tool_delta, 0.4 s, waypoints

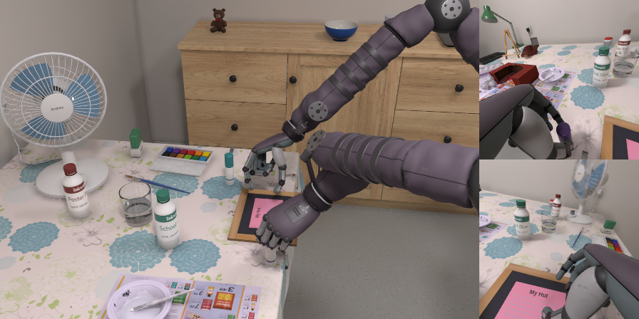R 47 718 1049, -13 90 -41, -96 0 29, 30, tips 15 9 139, 15 75 141, 7 35 80, -9 32 70, -22 31 62. L 52 702 830, -24 90 36, 83 0 55, 10, tips 15 -21 140, 15 -58 142, 7 -35 80, -9 -32 70, -22 -32 62. Camera 785, -1 52 86, 100 2 0

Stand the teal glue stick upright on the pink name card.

R466563430484501532498t500502500i500498500m500500500r500500500l500500500 L500500500500500500490t500489498i501511495m500500496r500500496l500500497
